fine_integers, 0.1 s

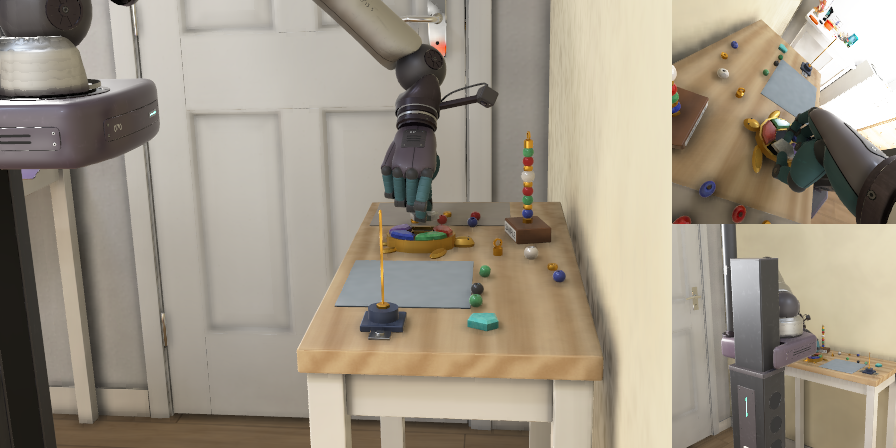R 515 190 29, 0 0 -100, -5 -100 0, 7, tips 18 31 106, 18 62 108, 6 45 64, -10 41 58, -22 42 52. Base. Camera 628 -1136 386, -17 95 -26, 98 17 -4
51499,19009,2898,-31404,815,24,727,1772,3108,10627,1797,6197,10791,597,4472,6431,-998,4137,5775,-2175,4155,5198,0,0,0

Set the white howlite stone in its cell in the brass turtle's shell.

51505,19062,2700,-31410,913,-7,0,1728,3288,10532,1884,5701,10567,596,4474,6422,-1044,4089,5854,-2107,4074,5272,-15,-16,1
